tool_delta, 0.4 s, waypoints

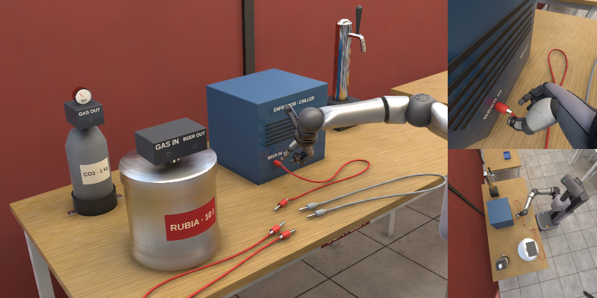R 170 665 1394, -65 72 25, 72 48 50, 17, tips 13 19 104, 13 60 105, 6 36 62, -8 34 56. Base. Camera 749, -2 41 91, 100 4 0

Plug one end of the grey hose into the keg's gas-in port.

R497513448510485465499t500501500i500499500m500500501r500500500 B500500500
